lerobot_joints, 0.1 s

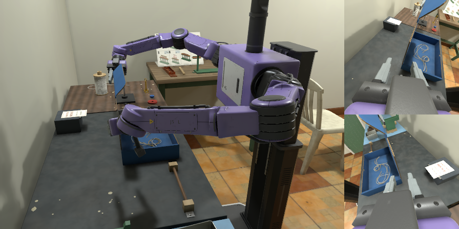R joints 117 60 43 63 23 -93 -72, 587 -368 212, 18 85 -49, 98 -21 0, 34. L joints 106 59 67 95 -13 -51 -58, 576 147 209, 22 -84 -50, -97 -25 0, 54. Torso joints 715. Base. Camera 560 968 626, -18 -89 -42, -98 19 0
{"right_j1.pos": 116.8, "right_j2.pos": 59.6, "right_j3.pos": 42.7, "right_j4.pos": 62.5, "right_j5.pos": 23.1, "right_j6.pos": -92.5, "right_j7.pos": -71.8, "right_grip.pos": 36, "left_j1.pos": 106.2, "left_j2.pos": 58.6, "left_j3.pos": 66.7, "left_j4.pos": 94.7, "left_j5.pos": -12.6, "left_j6.pos": -51.1, "left_j7.pos": -57.9, "left_grip.pos": 57, "t1.pos": 714.7, "forward.pos": 0.0, "left.pos": 0.0, "turn_left.pos": 0.0}

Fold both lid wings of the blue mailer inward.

{"right_j1.pos": 115.1, "right_j2.pos": 56.2, "right_j3.pos": 43.6, "right_j4.pos": 61.1, "right_j5.pos": 25.1, "right_j6.pos": -95.0, "right_j7.pos": -71.0, "right_grip.pos": 36, "left_j1.pos": 104.4, "left_j2.pos": 54.1, "left_j3.pos": 68.2, "left_j4.pos": 90.9, "left_j5.pos": -9.3, "left_j6.pos": -54.2, "left_j7.pos": -58.7, "left_grip.pos": 36, "t1.pos": 714.7, "forward.pos": 0.0, "left.pos": 0.0, "turn_left.pos": 0.0}
